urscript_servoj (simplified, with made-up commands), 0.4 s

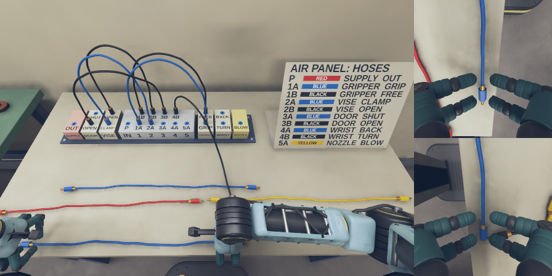R joints 29 31 -83 128 33 -99 88, 220 -48 29, 0 0 -100, 100 1 0, 16, tips 19 -16 109, 19 16 109, -19 16 109, -19 -16 109. L joints 22 110 -79 121 76 -34 22, 213 469 28, 0 0 -100, -100 -1 0, 15, tips 19 16 109, 19 -16 109, -19 -17 109, -19 16 109. Torso joints 752. Base. Head 0 54. Camera 124 2 643, 58 0 -81, 0 -100 0
right: servoj([0.5146, 0.5386, -1.4458, 2.2305, 0.5831, -1.7287, 1.5401])
right: rq_move(218)
right: set_thumb([0.019, -0.016, 0.109])
right: set_index([0.019, 0.016, 0.109])
right: set_middle([-0.019, 0.016, 0.109])
right: set_ring([-0.019, -0.016, 0.109])
left: servoj([0.3895, 1.9199, -1.3778, 2.1204, 1.3229, -0.5884, 0.3846])
left: rq_move(220)
left: set_thumb([0.019, 0.016, 0.109])
left: set_index([0.019, -0.016, 0.109])
left: set_middle([-0.019, -0.017, 0.109])
left: set_ring([-0.019, 0.016, 0.109])
set_torso([0.752])
set_base([0.000, 0.000, 0.0000])
set_head([0.0005, 0.9488])

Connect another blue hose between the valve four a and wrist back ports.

right: servoj([0.4992, 0.5511, -1.4964, 2.1423, 0.5346, -1.6093, 1.5197])
right: set_thumb([0.019, -0.017, 0.109])
right: set_ring([-0.019, -0.017, 0.109])
left: servoj([0.3680, 1.8050, -1.4062, 2.0376, 1.2253, -0.5635, 0.4578])
left: set_ring([-0.019, 0.015, 0.109])
set_base([0.000, 0.000, -0.0001])
